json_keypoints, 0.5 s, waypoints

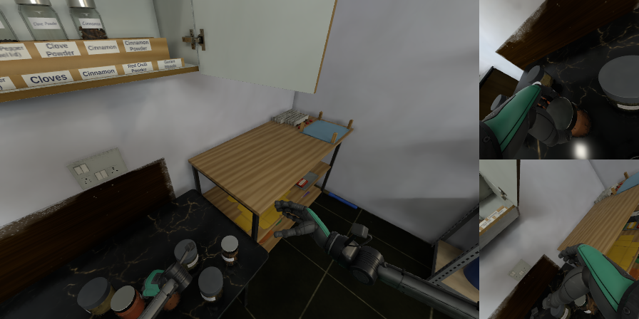R 424 -116 1078, 18 97 -16, 98 -18 1, 90, tips 15 -6 125, 21 99 126, 4 99 126, -13 100 122, -28 99 105. L 359 273 761, 0 1 -100, -25 -97 -1, 66, tips 15 -9 125, 21 -90 126, 3 -90 125, -13 -85 121, -28 -86 109. Base. Head 0 36. Camera 88 0 1529, 81 0 -58, 0 -100 0
{"right": {"points": [402.5, -232.3, 1097.1, 369.8, -105.9, 1077.1, 478.0, -125.6, 1078.3], "thumb": [15.5, -5.8, 124.7], "index": [21.0, 99.0, 125.6], "middle": [3.7, 99.4, 125.8], "ring": [-12.7, 99.9, 122.0], "little": [-28.0, 99.3, 105.1]}, "left": {"points": [358.8, 271.7, 881.1, 347.6, 231.0, 760.8, 369.5, 314.0, 761.3], "thumb": [15.3, -9.3, 124.6], "index": [21.1, -90.0, 125.6], "middle": [3.3, -90.2, 125.4], "ring": [-12.9, -84.5, 121.5], "little": [-27.7, -85.8, 109.2]}, "base": [0.0, 0.0, 0.000], "head": [-0.001, 0.620]}

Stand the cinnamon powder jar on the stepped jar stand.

{"right": {"points": [409.6, -238.6, 1103.3, 374.2, -111.3, 1086.3, 488.0, -132.0, 1088.0], "thumb": [15.4, -13.8, 121.7], "index": [21.0, 108.0, 122.6], "middle": [3.7, 108.4, 123.8], "ring": [-12.7, 108.9, 121.0], "little": [-28.0, 106.3, 101.1]}, "left": {"points": [358.8, 272.0, 894.8, 349.5, 238.7, 774.6, 367.6, 307.2, 775.1], "thumb": [18.3, -53.3, 112.6], "index": [20.1, -62.8, 122.8], "middle": [3.9, -73.2, 122.6], "ring": [-12.7, -81.7, 121.7], "little": [-27.7, -85.7, 109.2]}, "base": [0.0, 0.1, 0.000]}
